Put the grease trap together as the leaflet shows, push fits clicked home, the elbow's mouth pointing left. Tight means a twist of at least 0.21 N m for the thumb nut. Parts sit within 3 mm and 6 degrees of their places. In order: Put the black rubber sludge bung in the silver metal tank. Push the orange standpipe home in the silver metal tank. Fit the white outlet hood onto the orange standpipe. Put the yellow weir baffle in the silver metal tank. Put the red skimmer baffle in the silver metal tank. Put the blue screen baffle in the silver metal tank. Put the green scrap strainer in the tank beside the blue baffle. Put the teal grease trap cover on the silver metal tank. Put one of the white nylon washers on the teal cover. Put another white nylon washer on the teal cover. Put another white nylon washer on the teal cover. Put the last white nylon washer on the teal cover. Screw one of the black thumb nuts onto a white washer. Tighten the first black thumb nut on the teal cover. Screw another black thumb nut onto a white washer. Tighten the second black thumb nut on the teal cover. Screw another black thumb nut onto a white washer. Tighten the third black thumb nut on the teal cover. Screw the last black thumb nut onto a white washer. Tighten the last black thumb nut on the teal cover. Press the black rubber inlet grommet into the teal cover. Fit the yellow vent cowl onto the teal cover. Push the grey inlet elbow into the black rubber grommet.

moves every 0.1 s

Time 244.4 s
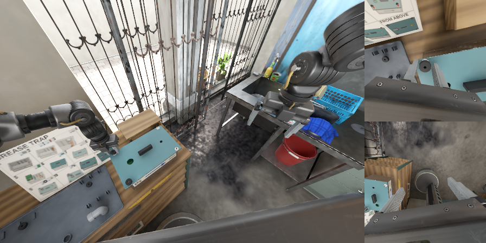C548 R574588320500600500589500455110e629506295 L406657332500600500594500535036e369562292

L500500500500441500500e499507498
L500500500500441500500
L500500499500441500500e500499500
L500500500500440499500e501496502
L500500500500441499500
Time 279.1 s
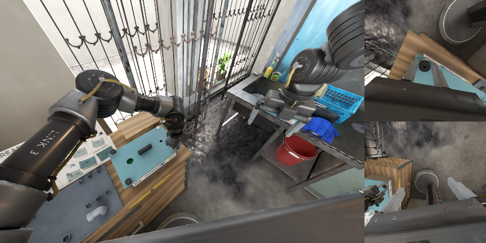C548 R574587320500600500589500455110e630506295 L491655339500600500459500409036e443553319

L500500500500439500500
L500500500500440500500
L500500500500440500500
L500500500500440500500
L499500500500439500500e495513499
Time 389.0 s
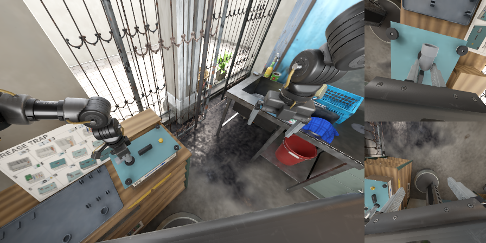C548 R574588320500600500589500455110e630506295 L431646321500600500436500577028e380549302

hold
L500501500
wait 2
L500501500
L500503500
L500506500
L500508500
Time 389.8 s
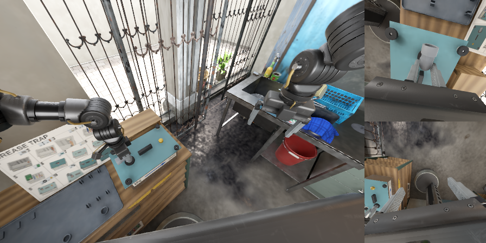C548 R574588320500600500589500455110e629506296 L431646321500600500436500577028e380550303

L500510500
L500510501
L500506501
L500505500
L500507500
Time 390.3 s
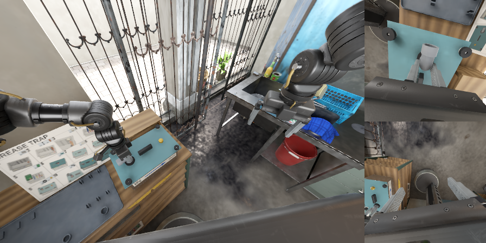C548 R574588320500600500589500455110e629506295 L431649321500600500436500577028e381552303

L500510500
hold
L500507501
L500505501
L500503501
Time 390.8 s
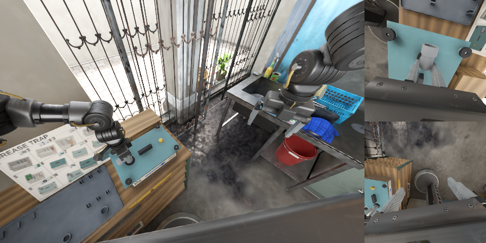C548 R574588320500600500589500455110e629506296 L431650321500600500436500577028e381552303

L500501500
L501499500
L501498501
hold
hold
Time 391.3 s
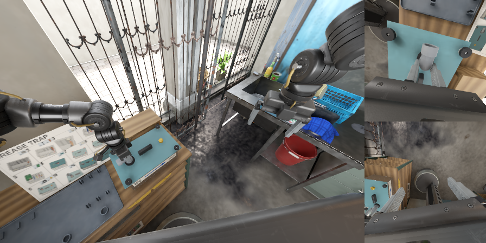C548 R574587320500600500589500455110e630506295 L431650321500600500436500577028e381552303

L501499501501500500512
hold
hold
hold
L499500499
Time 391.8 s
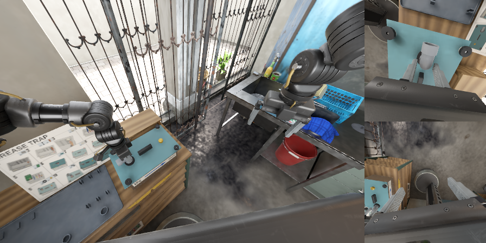C548 R574588320500600500589500455110e629506295 L431649321500600500436500577040e381552303

hold
hold
hold
hold
L500490500
L500479499500500500520
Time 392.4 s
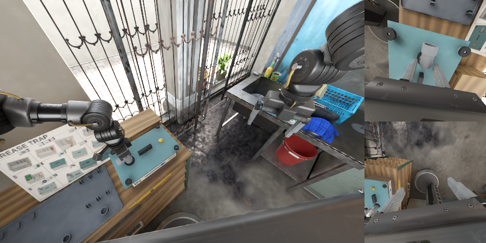C548 R574588320500600500589500455110e630506295 L431647321500600500436500577040e380552302

L500463496e497471496
L500454491e495464493
L501450481e495455490
L501453472e496453487
L501459470499500500500e495457486
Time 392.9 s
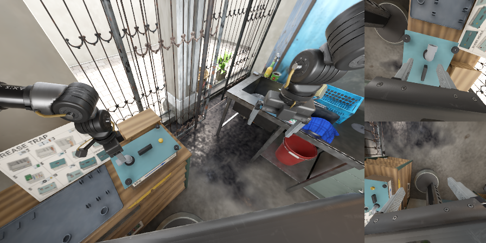C548 R574588320500600500589500455110e629506295 L431626313500600501436499577060e378534298

L500467473
L501476481
L500484487
L500492494
L500497497
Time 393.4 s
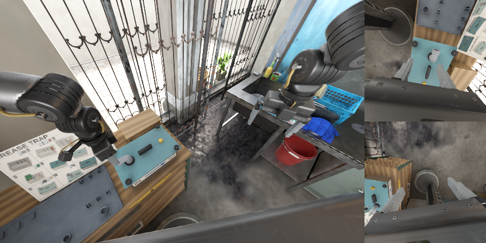C548 R574588320500600500589500455110e630506295 L431617306500600500435500576060e377524294

hold
hold
hold
hold
hold
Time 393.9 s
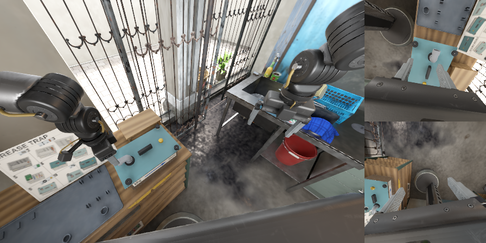C548 R574588320500600500589500455110e630506295 L431617306500600500436500576060e377524294

hold
hold
hold
hold
hold
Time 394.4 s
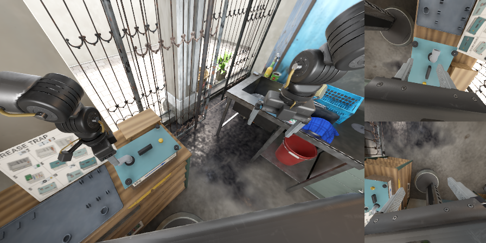C548 R574588320500600500589500455110e630506295 L431617306500600500436500576060e377524294

done
